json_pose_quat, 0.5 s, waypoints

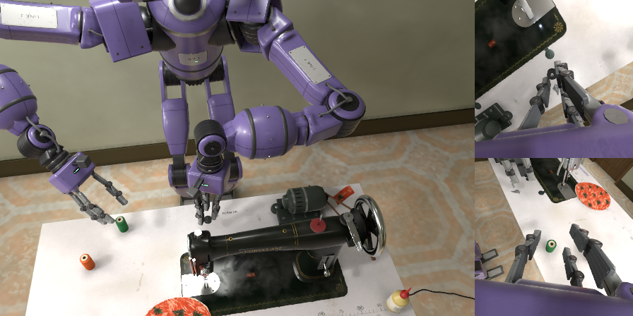R 506 -260 865, 44 58 -68, 79 -61 -1, 54. L 535 -8 834, 20 -8 -98, -37 -93 0, 16. Camera 1073 -15 1742, -61 10 -78, 15 99 0
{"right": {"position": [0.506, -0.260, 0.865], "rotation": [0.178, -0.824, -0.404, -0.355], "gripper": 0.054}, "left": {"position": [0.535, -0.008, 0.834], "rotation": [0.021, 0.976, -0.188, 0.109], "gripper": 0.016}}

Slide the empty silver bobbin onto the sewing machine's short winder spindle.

{"right": {"rotation": [0.178, -0.824, -0.403, -0.355]}, "left": {"position": [0.576, 0.132, 0.946], "rotation": [0.079, 0.924, -0.258, 0.273], "gripper": 0.008}}
